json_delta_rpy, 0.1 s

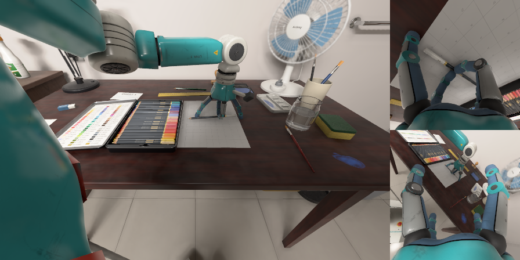R 384 -48 1029, 24 87 -42, 91 -36 -22, 126, tips 0 -73 123, 72 0 123, 0 72 123, -72 0 123. L 514 319 761, -4 3 -100, -70 -72 0, 2, tips 0 8 111, 79 0 120, 0 -8 112, -80 0 120. Camera 138 62 1043, 56 57 -61, 71 -70 0

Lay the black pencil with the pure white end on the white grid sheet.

{"left": {"position": {"x": -0.1, "y": 0.8, "z": -2.6}, "grip": 0.00}}
